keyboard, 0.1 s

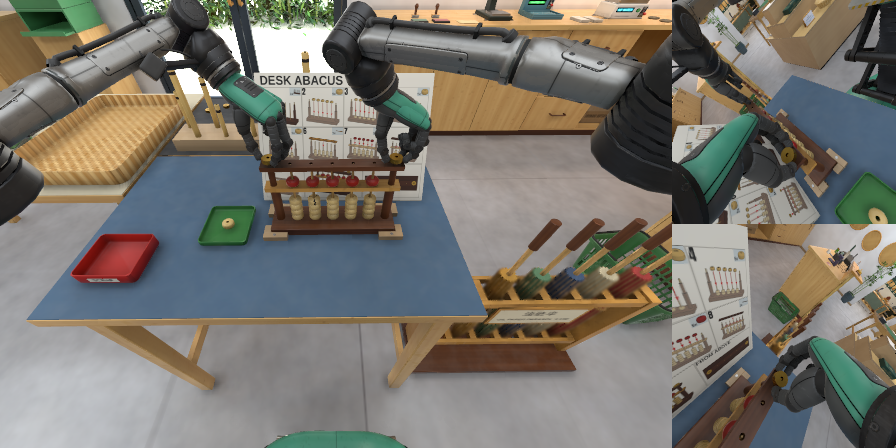R 116 284 441, 0 100 -1, 97 1 22, 23, tips 15 28 124, 24 64 125, 6 66 125, -10 40 66, -22 39 59. L -133 282 438, 0 100 0, -95 0 31, 21, tips 15 -28 124, 24 -64 126, 7 -64 126, -10 -40 66, -22 -40 59. Base. Camera 475, 0 74 68, 100 0 0

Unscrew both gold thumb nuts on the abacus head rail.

R> q1 x6 thumb 0 1 0 index -1 3 0 middle 0 -1 0 L> a1 f1 q1 x16 thumb 0 1 0 index -1 -4 -1 middle 0 -4 -1
